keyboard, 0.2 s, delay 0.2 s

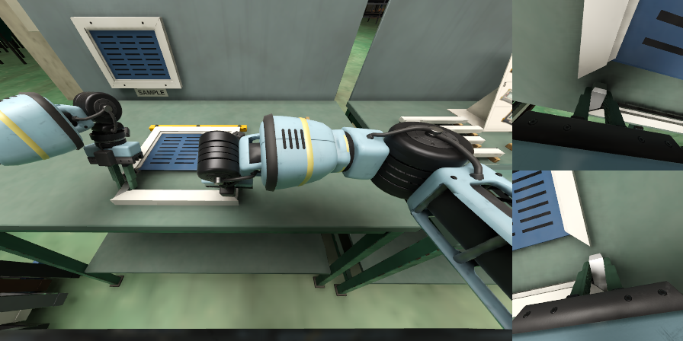R -62 386 301, 0 91 42, 100 1 -3, 23. L -371 387 306, -1 93 -36, 100 1 1, 23. Base. Head 0 47. Camera 407, 0 73 68, 100 0 0

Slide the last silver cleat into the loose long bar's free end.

R> a4 f1 w6 q1 l1 x10 L> a14 f1 w4 e2 x10
